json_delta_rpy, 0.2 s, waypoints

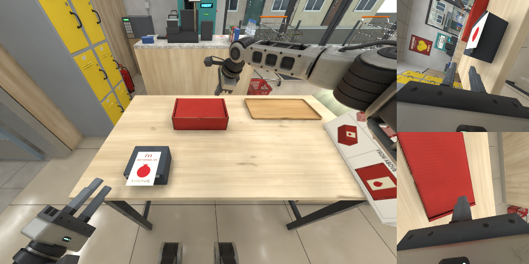R 659 -86 148, 42 22 -88, 90 1 43, 0. L 265 257 88, 96 -29 -6, -9 -11 -99, 30. Base. Head 0 45. Camera 121 0 439, 71 0 -71, 0 -100 0

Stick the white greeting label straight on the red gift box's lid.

{"right": {"position": {"x": 29.2, "y": -25.5, "z": -0.5}, "rotation": {"roll": 2.0, "pitch": -4.5, "yaw": 0.4}}, "left": {"position": {"x": -21.2, "y": -49.3, "z": -10.7}, "rotation": {"roll": 5.9, "pitch": -5.1, "yaw": 1.2}}}
